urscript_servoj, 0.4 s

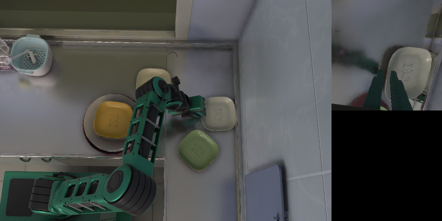R joints -84 -41 -106 111 62 14 104, 584 -591 878, 3 -45 -89, 7 -89 45, 15. Camera 240 -454 2217, 26 0 -97, 2 -100 0
servoj([-1.4684, -0.7096, -1.8457, 1.9410, 1.0856, 0.2407, 1.8117])
rq_move(225)

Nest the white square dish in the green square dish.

servoj([-1.4666, -0.7112, -1.8464, 1.9424, 1.0819, 0.2374, 1.8028])
rq_move(255)
